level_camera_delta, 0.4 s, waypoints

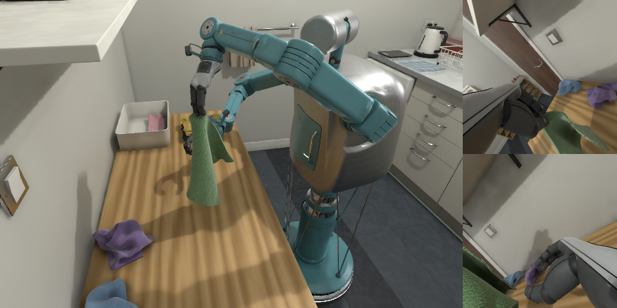R -121 592 898, 2 14 -99, -100 0 -2, 40, tips 15 20 124, 21 75 125, 4 76 125. L -85 359 748, -2 100 -8, 21 9 97, 0, tips 19 -45 121, 21 -58 125, 5 -52 123. Base. Camera 772, 0 56 83, 100 0 0

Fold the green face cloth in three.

R474502472502478500504t500496500i500502501m500500501 L500500500t502471483i498526488m500508495 B500500500
